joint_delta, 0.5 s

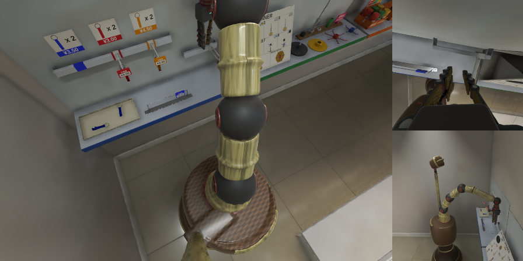R joints 32 31 8 71 1 70 -33, 624 -363 244, 0 1 -100, 2 -100 -1, 28. Torso joints 155. Base. Camera 28 149 826, 36 -27 -89, -61 -79 0

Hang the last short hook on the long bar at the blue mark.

R549552500453498485573500
